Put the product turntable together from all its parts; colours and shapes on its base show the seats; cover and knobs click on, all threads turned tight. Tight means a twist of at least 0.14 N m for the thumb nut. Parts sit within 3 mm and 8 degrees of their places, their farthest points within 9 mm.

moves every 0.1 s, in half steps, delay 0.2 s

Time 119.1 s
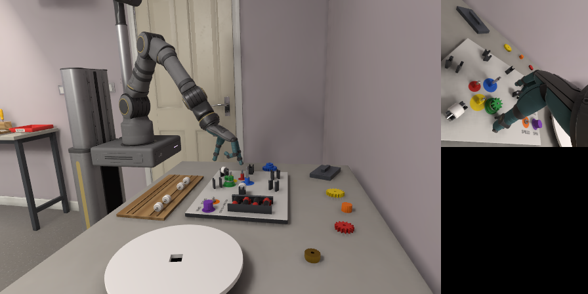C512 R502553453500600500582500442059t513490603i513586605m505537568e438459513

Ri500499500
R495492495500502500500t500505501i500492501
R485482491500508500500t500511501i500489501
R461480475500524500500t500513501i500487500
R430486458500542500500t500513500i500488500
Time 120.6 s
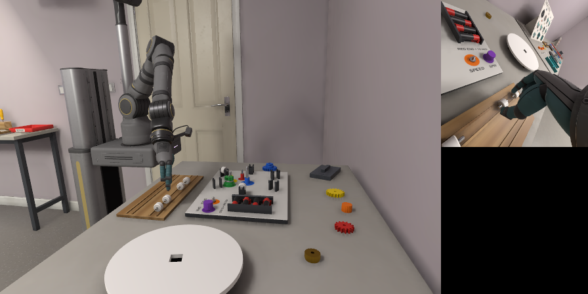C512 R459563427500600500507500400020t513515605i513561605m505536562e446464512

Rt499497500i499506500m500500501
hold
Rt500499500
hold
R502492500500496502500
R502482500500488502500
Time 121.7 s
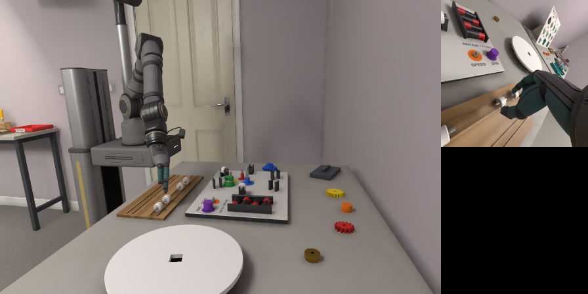C512 R458562428499600501531501405023t513515604i513564605m505536562e432460505

R503494497500422498500
R504500499500412498500
R502506500500408498500
R502512500501412498500
R500514500502428500500
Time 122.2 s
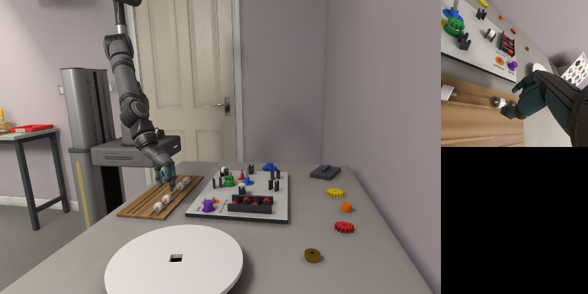C512 R458562427499600499582500443023t513515604i513564605m505536562e411463494

R500512500502454500500
R500508500500476500500
hold
hold
hold
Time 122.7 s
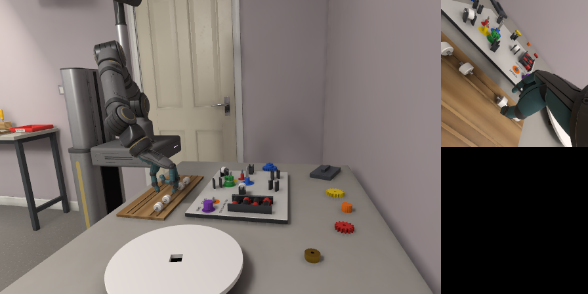C512 R458564427500600500597500476023t513515604i513564605m505536562e409469488

hold
hold
R502498501
hold
hold
R502500501
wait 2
R502512500502500500500t500502500
R500524500i500499500
R500532500t500507499i500494499m500500499
R500528500t500505500i500496500m500501500
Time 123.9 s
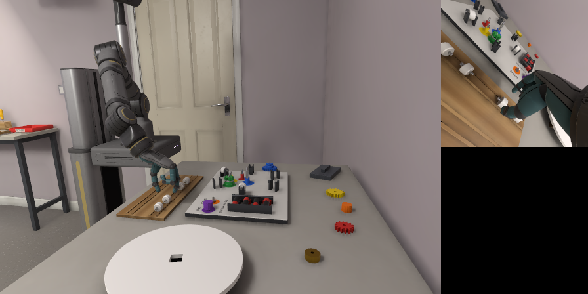C512 R459565427500600500597500476022t513515604i513564605m505536562e409470487

R502520500t500504500i500496500m500501500
R502514500t500503501i500497501m500500501
R502508500t500503500
Rt500504500i500496500
Rt500505500i500494500
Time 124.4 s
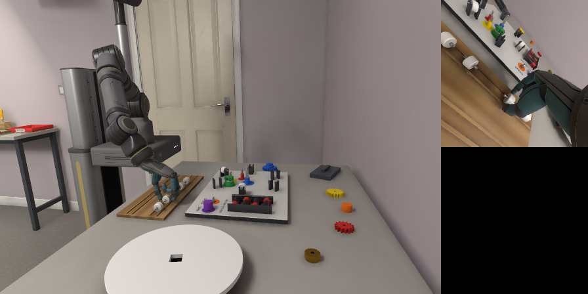C512 R458570427500600501597500476014t513521605i513559605m505537562e408473485

Rt499500500
Rt500499500i500497500
Rt500504499i500496499m500500499
Rt501510498i501493498m500500497
R500498500t501514497i501491497
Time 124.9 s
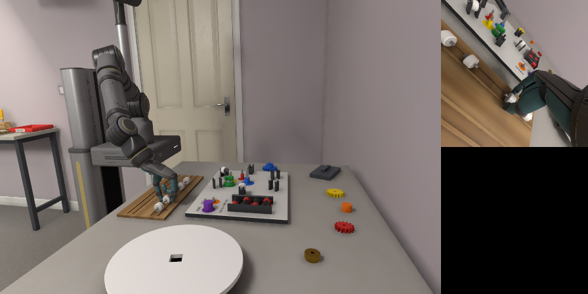C512 R459571427500600500597500476011t513522605i513554606m505537563e408473485

R500488500i502491497m500500497
R502472501500502500500i502489497m500500497
R510446506500508500500
R522428513500518500500m500500497
R548436529500540500500
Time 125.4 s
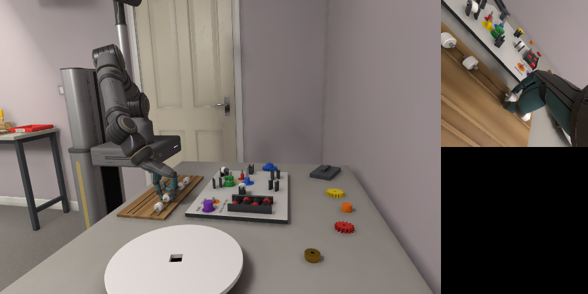C512 R459568427500600500597500475007t513525605i513554605m505537559e409470487

R573458544500560502500
R580482550500566502500m500500498
R575494545500564502500
R568500541500558500500
R565502537500554500500m500500498
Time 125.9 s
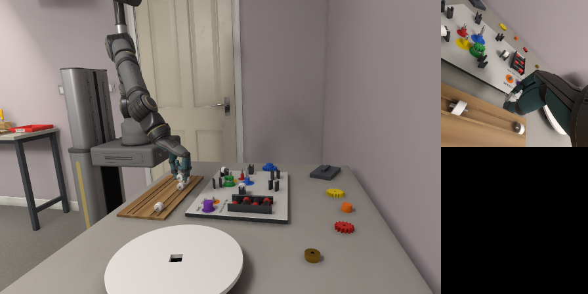C512 R472557435499600501580501441008t513525605i513554606m505537556e420459501

R561502536500550500500
R558504535500546500500e608514585
R556504534498546500500e605526591
R553508530498544500500
R548510527498540500500
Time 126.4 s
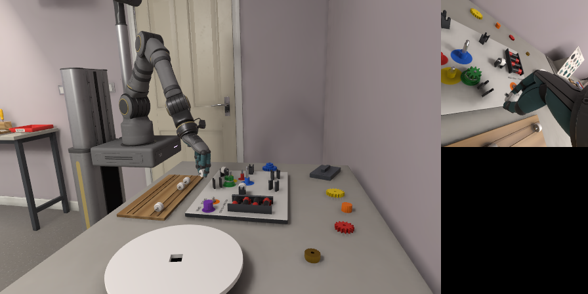C512 R485558444500600502550502413008t513525605i513554606m505537553e443460518

R533510518498528500500
R517506510
R505504503
hold
hold
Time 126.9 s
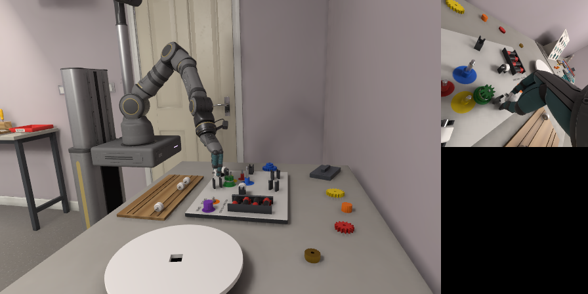C512 R493560448500600501528501404008t513525605i513554606m505537553e456468530

hold
hold
hold
R500500498
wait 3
R498500499t502512496m500501499
R496500499500502498500
R496502499
R498506499
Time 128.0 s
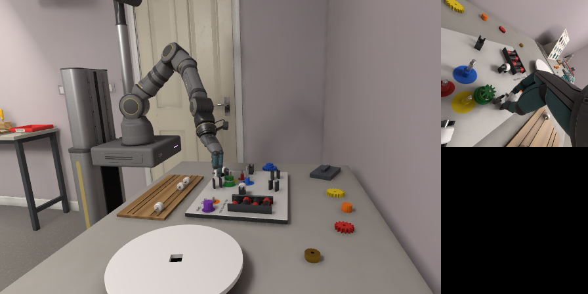C512 R493560448500600501528500404008t513525604i513554606m505538553e456468530

R500510498
R500512500
R500512500
R500512500
R501510498
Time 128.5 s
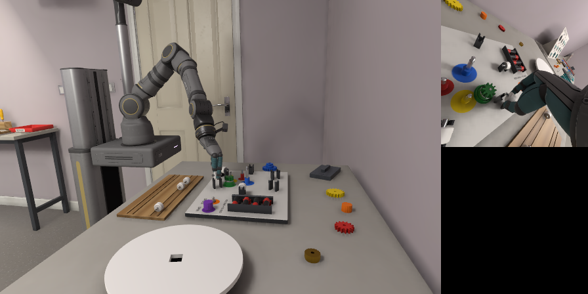C512 R493562448501600500528500404008t514525604i513554606m505538552e456468529

R502510500
R500512500
R500512500
R500510498
hold
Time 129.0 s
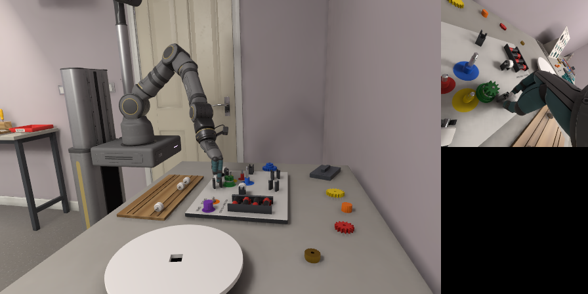C512 R493565448501600500527500404008t514525604i513554606m505538552e457469528

hold
hold
R500498500t500509498i501491497
Rt500503499i500496499
Rt500499500i500501500
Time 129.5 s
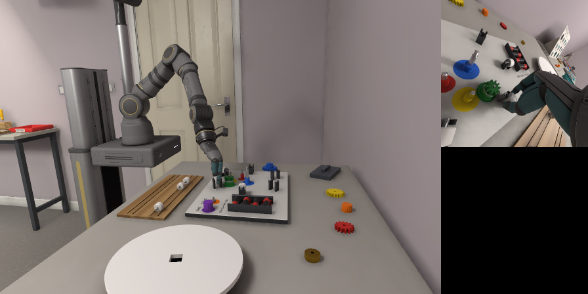C512 R493566448501600500528500404008t514525604i513554606m505538552e457469528

Rt500499500i500501500
Rt500499500i500502500
R500496500t500498500i500502500
R500486500t500495500i500505500m500500501
R500474500t500496500i500504500m500499505
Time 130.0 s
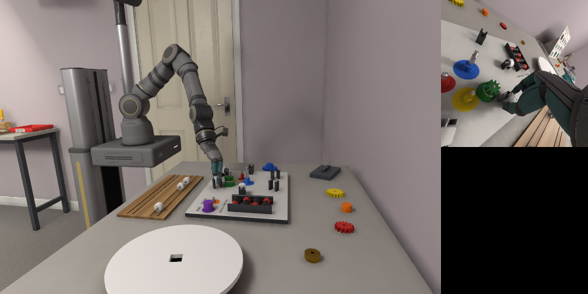C512 R493565448501600500528500404012t513523605i513556606m505538552e457469528

R494458501498496500500m500498506
R487450505500488500500m500499506
R473462515500470500500t500496500i500504500m500500505
R458482523502454501500m500501504
R457494525500448502500
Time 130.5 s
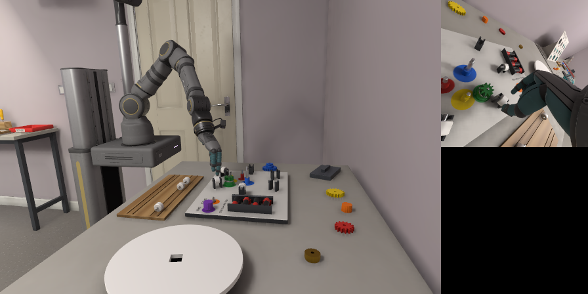C512 R491557449501600500535500406017t513518605i513561606m505536559e450463528

R464494521500454500500
R469496518500460500500m500500501
R471498517500464500500
R471498517500464500500
R469502518502462500500
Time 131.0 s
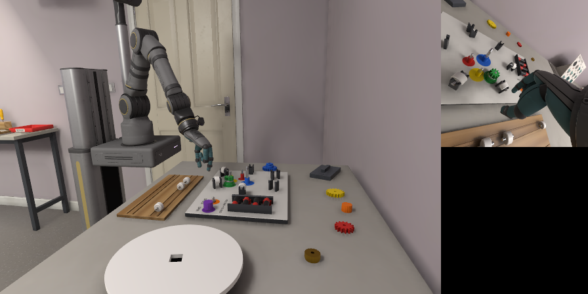C512 R482557455500600500566500425022t513515605i513564606m505537562e427454515

R467506518502460500500
R466510519501458498500
R466510521501458498500
R464516521501456498500
R461528524502452500500
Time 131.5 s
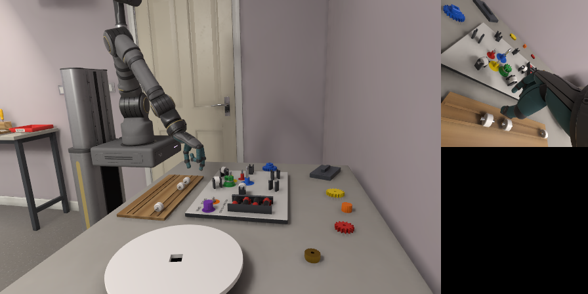C512 R474558459500600499587500450022t513515605i513564606m505537562e407456505

R466532519500458500500
R478526512500472500500
R491514506
R499506502
hold
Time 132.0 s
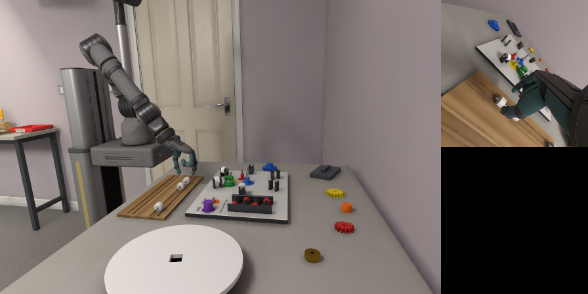C512 R467564463500600499597500475022t513515605i513564606m505537562e394463497

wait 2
R502512500t500502500i500497500
R504524501502500500500t500507499i501492499m500500499
R504530501t500501500i500498500m499500500
R502526500t500505499i500495499m500500499
R502520500t499500500i499499500m500500501
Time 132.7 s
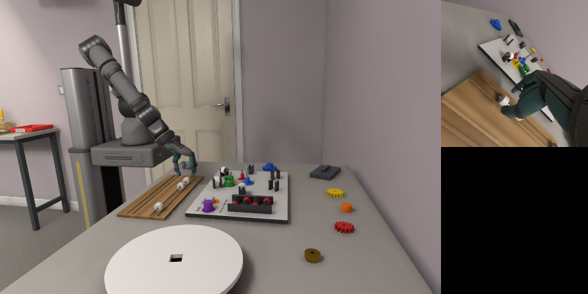C512 R468567463500600500597500475017t513518604i513560605m505537562e394465495

R502514500t500503500i500495500
R502508500t500503500i500496500
Ri500495500
Rt500503500i500495500
Rt500503500i500499500
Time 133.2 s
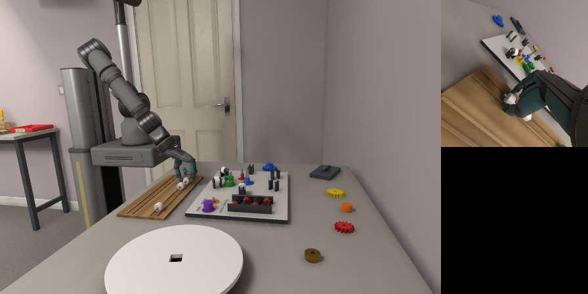C512 R468571463500600500597500475012t513521604i513555605m505537563e394467492

Rt500502500i501497499m500500499
Rt500506499i501493498m500500498
Rt500509498i501489497m500500497
R500498500i501491497
R500486500t501512497i501490497m500500497
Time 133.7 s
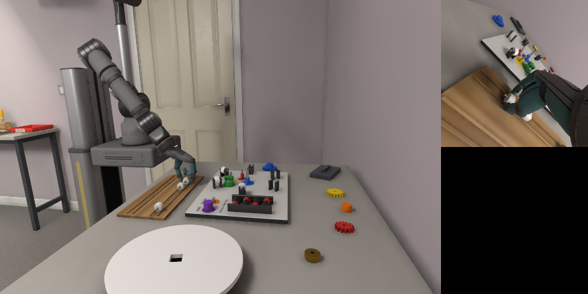C512 R468571463500600500597500475010t513522604i513553605m505537561e394467492

R504468501
R519440503m500500497
R540422511
R581432521
R619458532m500500497
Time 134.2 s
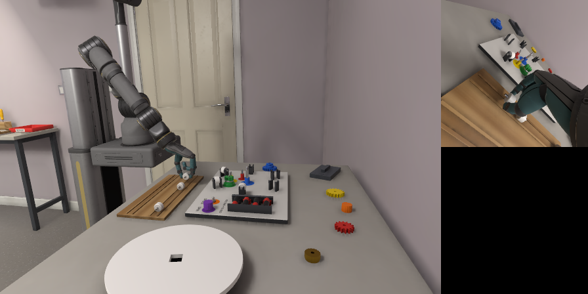C512 R469563464500600500597500475009t513523604i513552605m505537558e396461499

R646482540
R653494544
R655502544500498500500m500500498
R651510545
R631518538
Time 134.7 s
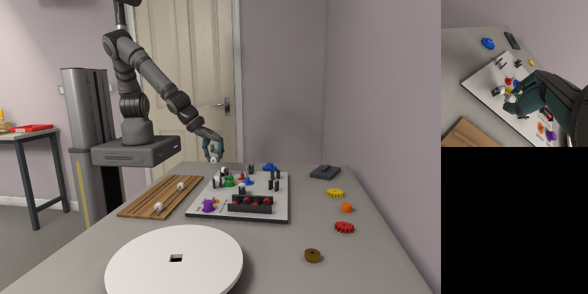C512 R498556472500600501597500475009t513523604i513552605m506537554e421459502

R600522531
R558520517
R527514508
hold
hold
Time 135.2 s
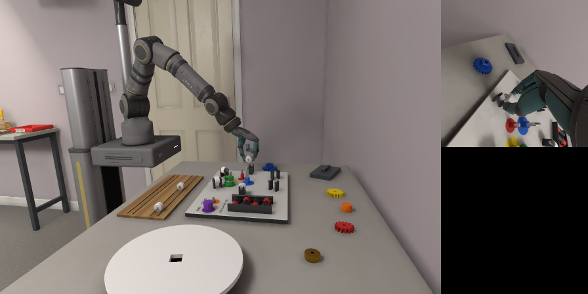C512 R522559479500600501597501476009t513523604i513552605m506537553e439464505

hold
R500500498500500498500
R500502498
R500502498501500498500
R500506498
R500508500
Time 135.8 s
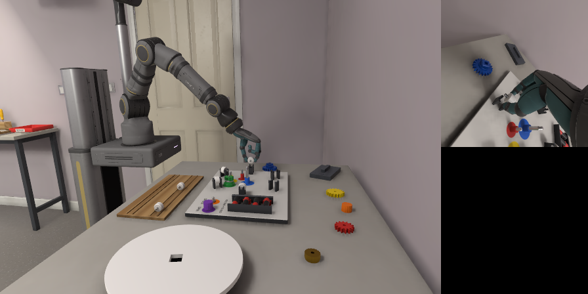C512 R523560479501600501597500476009t513523604i513552605m506537553e439465504

R500512500
R500512500
R500512500
R500512500
R500512500
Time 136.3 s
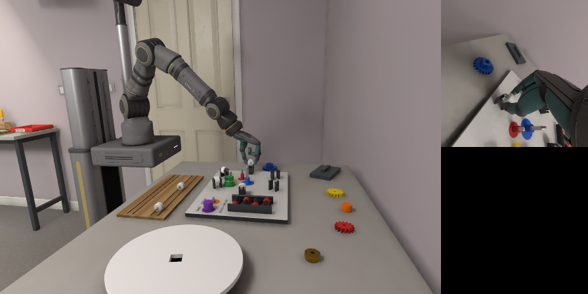C512 R523562479501600501597499476009t513523604i513552605m506537553e439466503

R500512500
R500512500
R500512500
hold
hold
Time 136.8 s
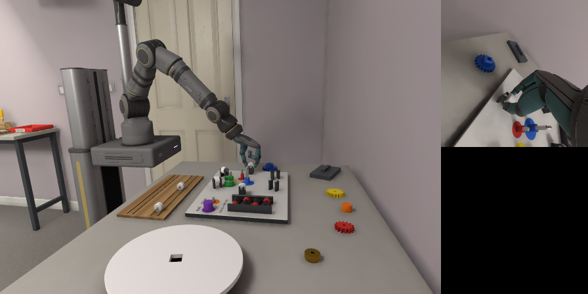C512 R523565479501600501597499476009t513523604i513552605m506537553e440467501

hold
Rt501506499i501495499
R500498500t500499500i500499500
Ri500501500
Rt500498500i500501500
Rt500498500i500502500
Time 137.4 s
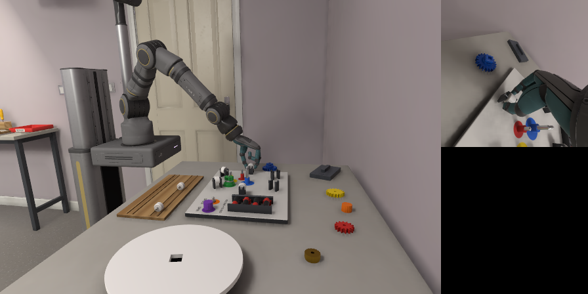C512 R523566479501600501597499476010t513522604i513553605m506537553e440467502

R500498498t500497500i500503500
R500484498i500503500
R498466499t500499500i500503500m500500503
R482452492t500496500i500507500m500500505
R458450482m500499506
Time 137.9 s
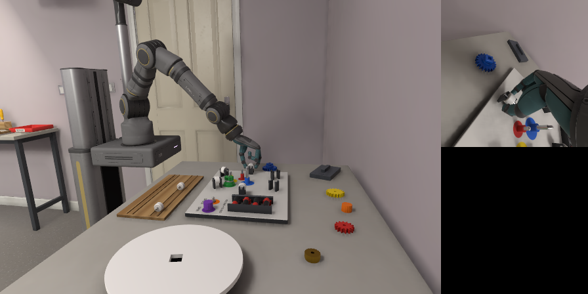C512 R523564479501600501597499476015t513519604i513557605m506537553e439466502

R418466461m500500505
R385486442498500500500m500500504
R361498431m500500503
R355502429
R350512428
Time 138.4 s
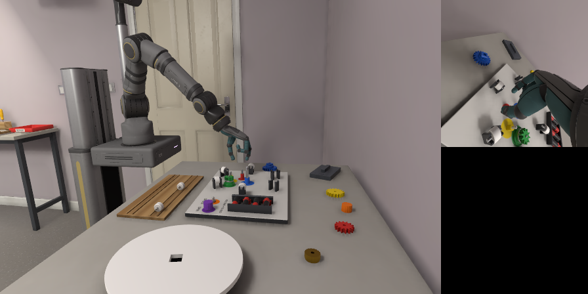C512 R506556471501600500597499476021t512516604i513563605m506536561e421461499

R352522427
R361532431
R378536442499502502500e419528487
R418532461e451520492
R458520480e476512496
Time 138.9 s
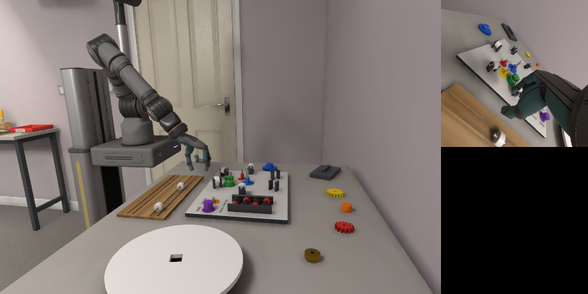C512 R473561455502600500597499476022t513515604i513563605m506536562e395465494

R485510491e493506498
R497504497500500500500e500502500
R500500498
hold
hold
